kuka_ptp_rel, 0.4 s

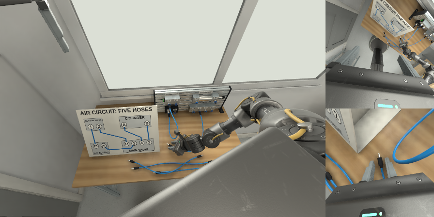R joints 43 49 -114 104 14 -35 -114, 397 -240 20, 50 32 -81, 55 -84 0, 30. L joints 163 1 -139 95 -34 69 -172, 450 82 678, 0 0 -100, 0 -100 0, 110. Torso joints 917. Base. Head -27 51. Camera 118 -35 807, 56 -29 -78, -46 -89 0

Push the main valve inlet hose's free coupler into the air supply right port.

R: PTP_REL {A1 -0.05, A2 -0.51, A3 0.16, A4 -1.07, A5 -0.29, A6 0.54, A7 0.45}
R: GRIP(0.0)
L: PTP_REL {A1 -0.04, A2 -0.02, A3 -0.04, A4 -0.06, A5 0.01, A6 0.02, A7 -0.04}
